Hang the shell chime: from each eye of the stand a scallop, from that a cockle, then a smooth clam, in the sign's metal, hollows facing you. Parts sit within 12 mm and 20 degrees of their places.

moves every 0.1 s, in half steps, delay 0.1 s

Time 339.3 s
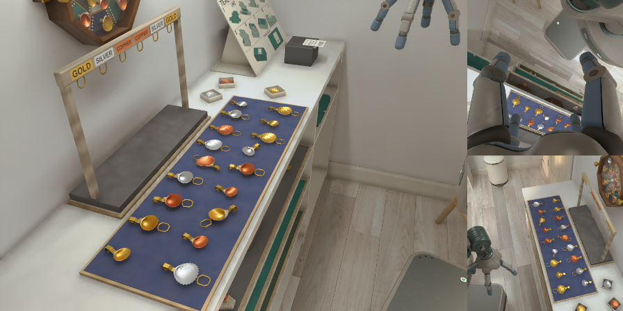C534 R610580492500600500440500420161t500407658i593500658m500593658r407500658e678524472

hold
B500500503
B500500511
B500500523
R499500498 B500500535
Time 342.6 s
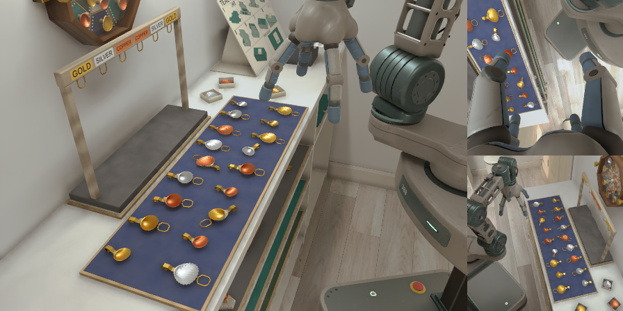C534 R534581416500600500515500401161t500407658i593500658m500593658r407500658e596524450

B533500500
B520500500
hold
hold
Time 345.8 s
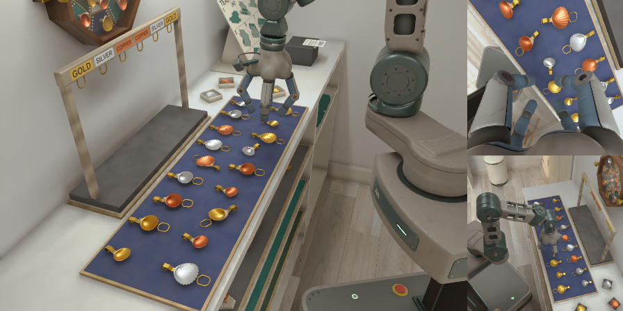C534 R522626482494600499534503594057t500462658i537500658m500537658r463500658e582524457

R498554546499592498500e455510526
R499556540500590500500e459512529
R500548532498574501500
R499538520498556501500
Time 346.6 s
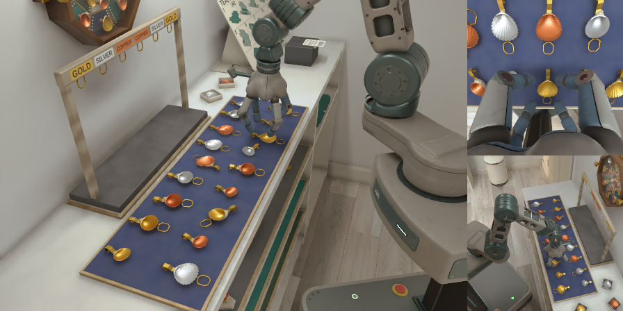C534 R522643492495600502591504541058t500462658i539500657m500539657r461500657e569527465

R500500500500500500500t500506498i492500498m500492498r508500498
Rt500502500i497500500m500497500r503500500
Rt500507498i489500497m500489497r511500497
Rt500499500i500500501m500500501r500500501
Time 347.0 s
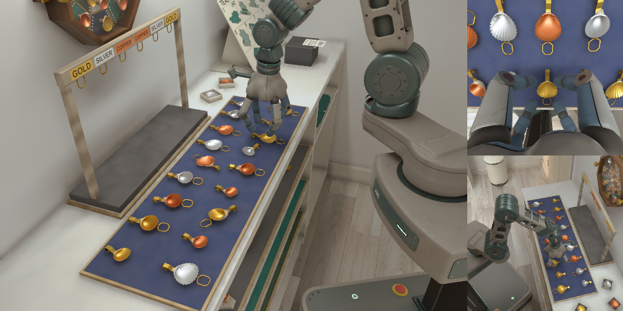C534 R522643492495600502591504540051t500465657i534500657m500534657r466500657e569527465

Rt500499501i502500501m500502501r498500501
hold
Rt500498501
hold
hold
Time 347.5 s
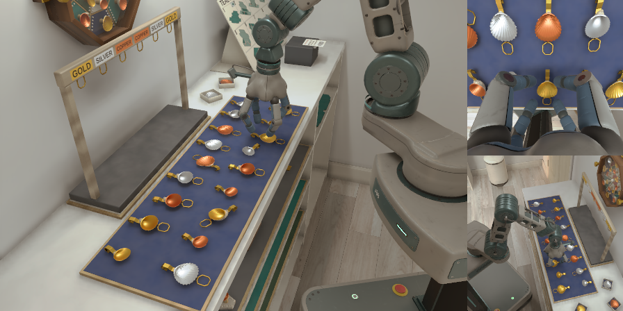C534 R522643492495600502591504541053t500464658i535500658m500535658r465500657e569527465

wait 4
R507502500
R514508500t500505500i495500500m500495500r505500500
R519516499
R516522499t500506500i495500500m500495500r505500500
R509524499t500505500i495500500m500495500r505500500
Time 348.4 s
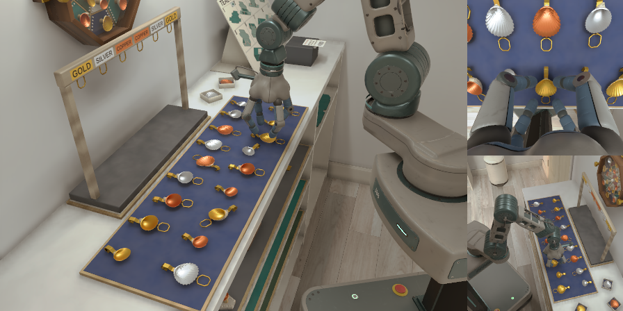C534 R524645492495600502591504541046t500467658i532500658m500532658r468500658e570527465

R504524499t500504499i495500499m500495499r505500499
R503518500t500502500i497500500m500497500r503500500
R502510499t500503499i496500499m500496499r504500499
R500504500500502500500t500501500i500500501m500500501r500500501
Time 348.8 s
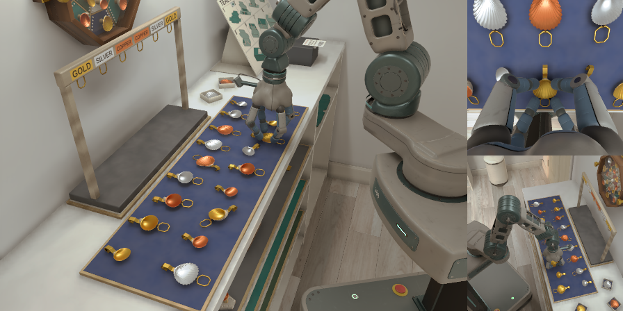C534 R525650492495600502591504541036t500472657i527500657m500527657r473500657e567529467

Ri501500500m500501500r499500500
Rt500499500
Rt500504500i495500500m500495500r505500500
Ri496500500m500495500r505500500
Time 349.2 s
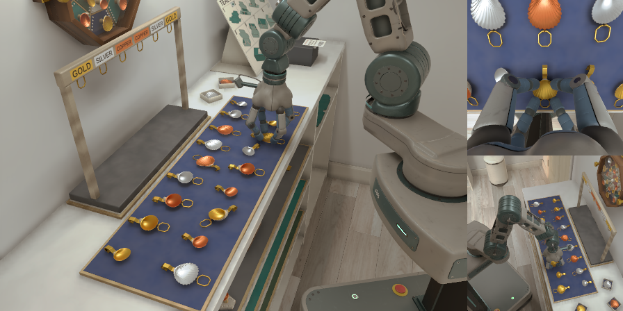C534 R525650492495600502592504540036t500473657i527500657m500527657r473500657e567529467

Ri496500500
Rt500504500i495500500m500495500r505500500
Rt500504500i495500500
Rt500500501i499500500m500499500r501500500
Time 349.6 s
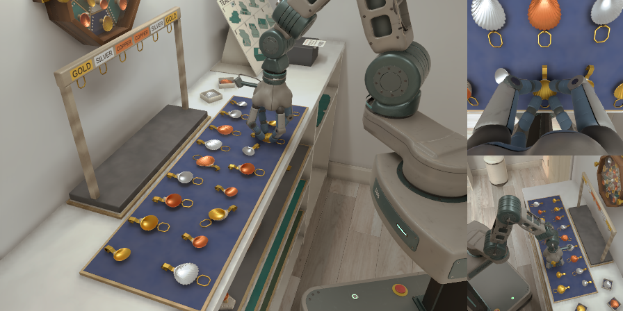C534 R525649492495600502592504540025t500478657i522500657m500522657r478500658e567529467

Rt500502498i496500497m500495497r505500497
Rt500505497i492500495m500491495r510500495
Rt500507496i489500495m500488494r512500494
Rt500507497m500489495
hold
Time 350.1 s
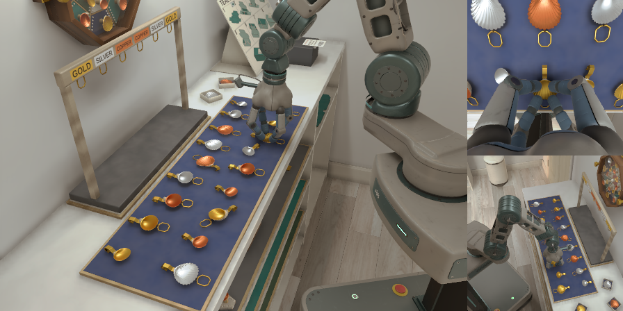C534 R525650492495600502592504540024t500478657i522500656m500520657r479500657e567529467

hold
R500498500
R500494500
R499482498
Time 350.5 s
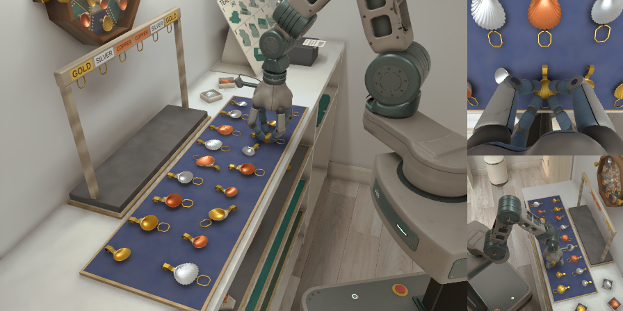C534 R526649492495600502592504540024t500478657i522500657m500520657r479500657e568528467

R494468495501500502500
R479450483505500507500
R462436470506500515500
R444428454511500526500
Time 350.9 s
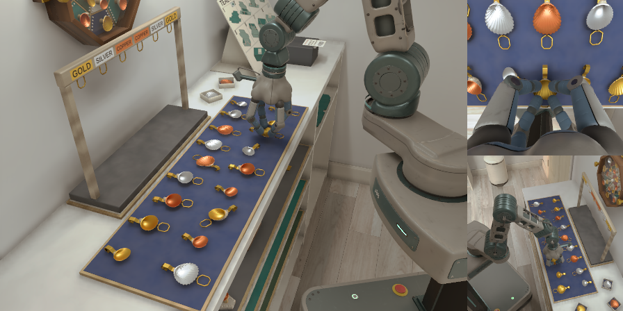C534 R523643491493600503592505540024t500478657i522500657m500520657r479500657e571526463

R426426439515500536500
R415432430517500542500e554492452
R409440429518500543500e543498470
R406446429518498546500e524500488
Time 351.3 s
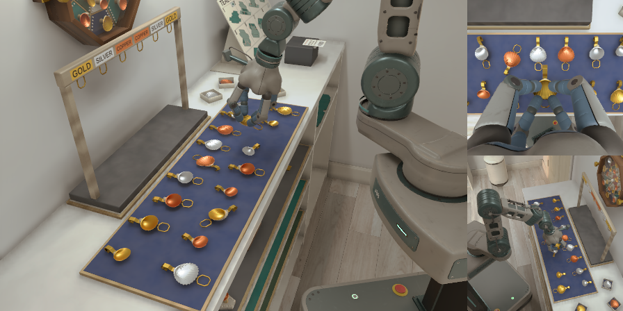C534 R508628479469594513588523541024t500478657i522500657m500520657r479500657e583523451

R404450428518498546500e500500500
R404452428518500546500e470500499
R406458432519500545500e445502487
R424470443515500536500e442504480
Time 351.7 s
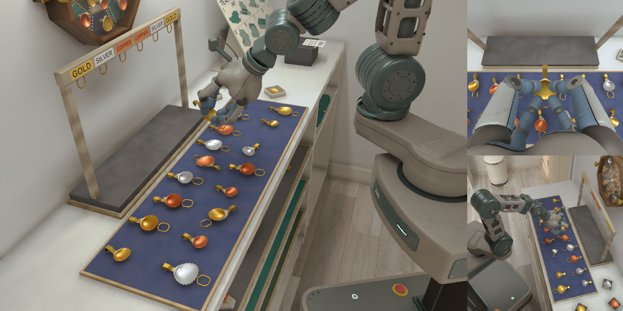C534 R487616464440576524576546546024t500478657i522500657m500520657r479500657e583523450

R448480461510500525500e453506479
R462484473509500520500e462504478
R461486476508500519500e460510474
R457486474508500519500
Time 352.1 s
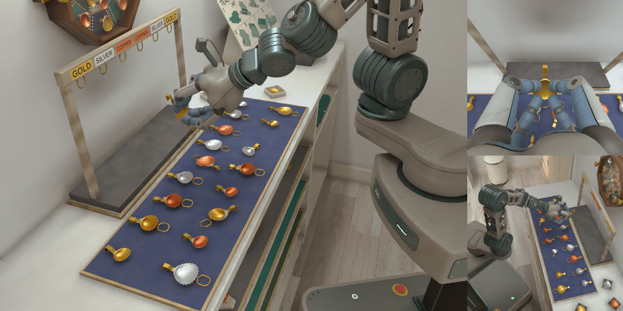C534 R474610454425560530565557550024t500478657i522500657m500520657r479500657e573524445

R442480462511500526500
R421474446516500537500e472588446
R407474436519500548500e462620429
R398474430520498550500e444626427
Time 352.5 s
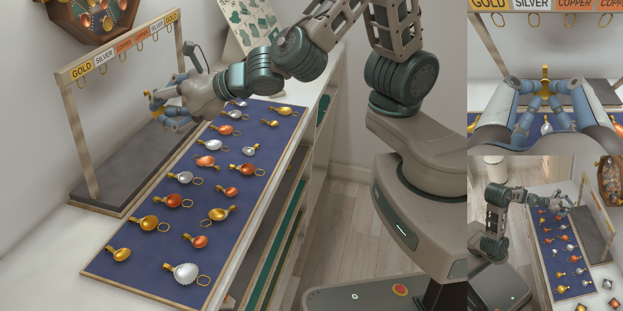C534 R461605446416542534554564555024t500478657i522500657m500520657r479500657e565533437

R403478445519498545500e438612443
R424484465516498540500e444596461
R447488481511498529500e454572476
R464494494507500517500e470548489
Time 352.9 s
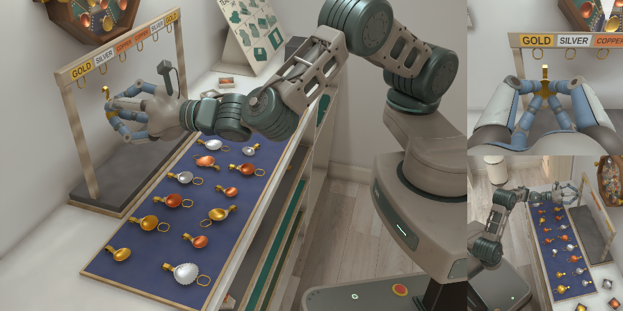C534 R440599433407506536530571564024t500478657i522500657m500520657r479500657e552560424

R480496502e487524499
R491498501
R498500501501500502500
R498500501
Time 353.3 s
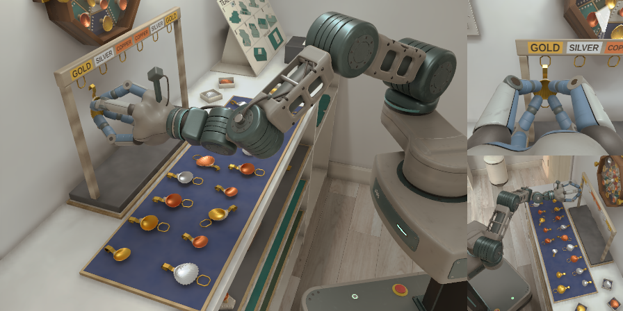C534 R437598433407501537526571566024t500478657i522500657m500520657r479500657e550563423

hold
hold
hold
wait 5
R495492503500498500500
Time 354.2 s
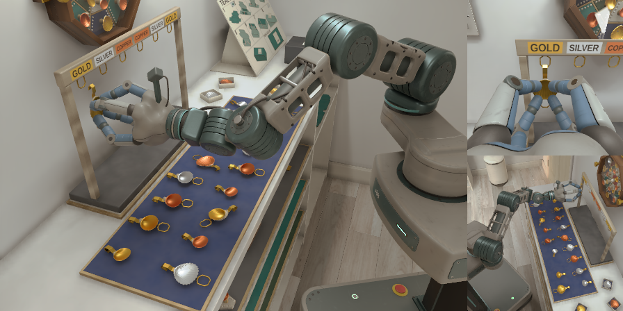C534 R436598433407500537526571566024t500478657i522500657m500520657r479500657e549563423

R487486506
R482488510499500498500
R482494505
R485498506
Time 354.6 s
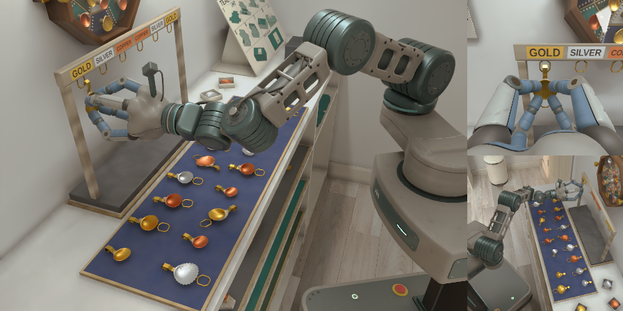C534 R433596434407501536526571566024t500478657i522500657m500520657r479500657e549562425

R487504506
R491510504
R496512501
R500512500
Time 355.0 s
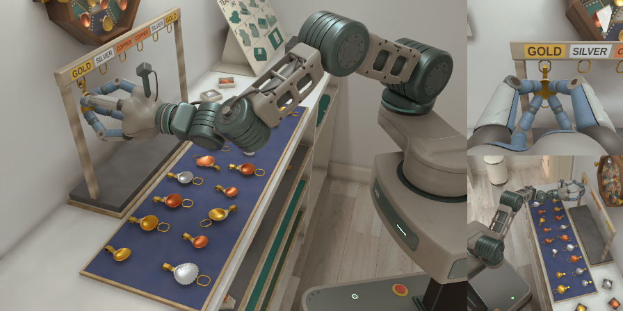C534 R431597435407501536526571566024t500478657i522500657m500520657r479500657e547563425

R502512499
R502510499
R500504500
hold
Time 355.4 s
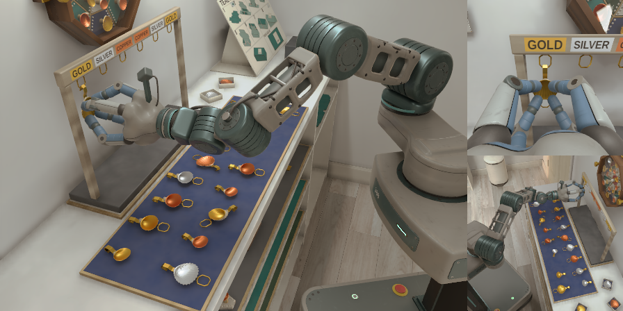C534 R431599435407501536526571566024t500478657i522500657m500520657r479500657e546565425

hold
Ri489500495
Rt500504499i493500497m500494497r506500497
Rt500498500i501500499m500502499r498500499
Rt500494501i506500501m500507501r493500501
Rt500493501i507500501m500509501r492500501
Rr493500501
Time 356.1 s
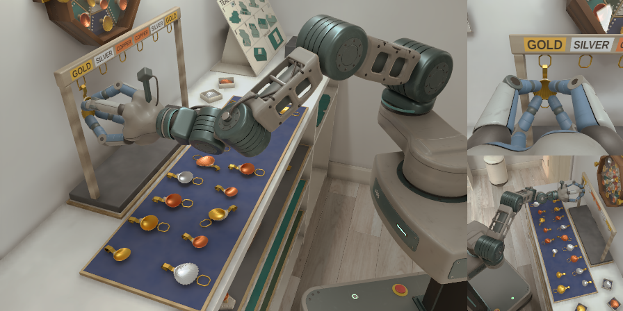C534 R431599435407501536526571566030t500475657i524500657m500524657r476500657e546565425

Rt500498500m500504500
Ri501500500m500501500r499500500
hold
hold
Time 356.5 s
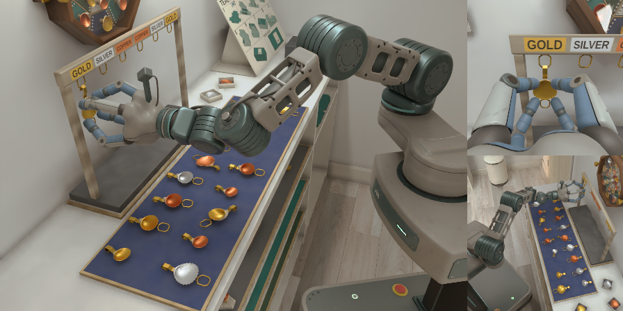C534 R431599435407501536526571566039t500471658i528500658m500529657r471500657e546565425

R511500495t500493500i508500500m500507500r493500500
R524500488500500497500
R539504475495500486500
R549512461489500474500
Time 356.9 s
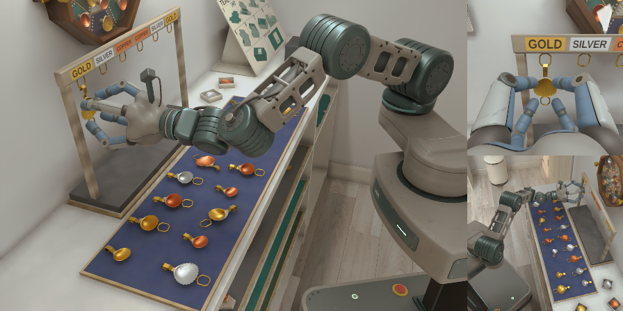C534 R433599434407501536527570566048t500466658i533500658m500533658r467500658e548564424

R556520441484500460500
R561530426480500450500
R562538418479500446500
R561542416479502446500
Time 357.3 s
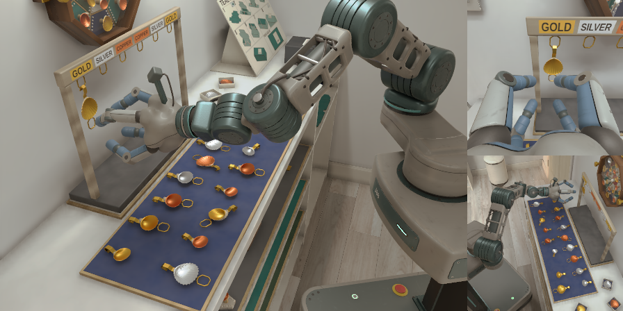C534 R447605421412534534548566558053t500464658i536500658m500536657r464500658e558550422

R558544416478502444500
R554546416477500446500
R552548417478500447500
R551552416478500447500
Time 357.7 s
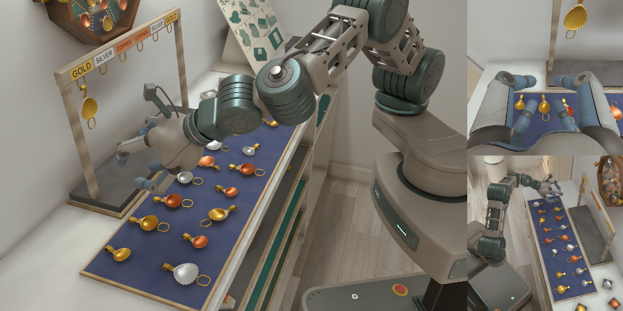C534 R460616403433569526571551548053t500464658i536500658m500536657r464500658e557547419

R549556417479500446500e465518481
R545558422479500446500
R540556431478502452500
R531554439482502457500e463566489
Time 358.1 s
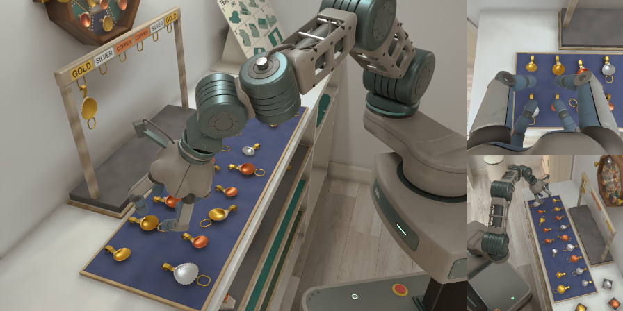C534 R471627388460590516585530543053t500464658i536500658m500536657r464500658e551549416

R528554449483500461500e468612488
R521554461486500466500e472634491
R515548472489500474500
R509538484491500484500
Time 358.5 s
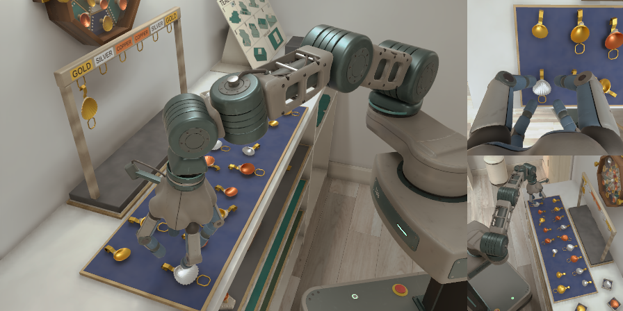C534 R478638377487599506591509540053t500464658i536500658m500536657r464500658e544568413

R504524495494500492500
R500512500
Re495518496
hold
